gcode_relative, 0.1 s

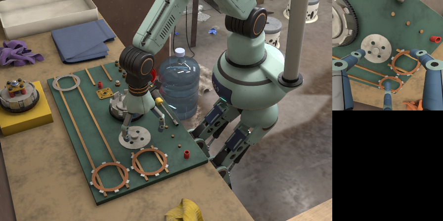R 483 195 108, 0 -1 -100, 7 100 -1, 111, tips 0 -64 147, 55 32 147, -56 32 147. Base. Camera 785 989 940, -33 -67 -67, -90 44 0

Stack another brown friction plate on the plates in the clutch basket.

G91 G1 X2.6 Y19.9 Z-4.3 A0.1 B-0.1 C0.6 S112.1
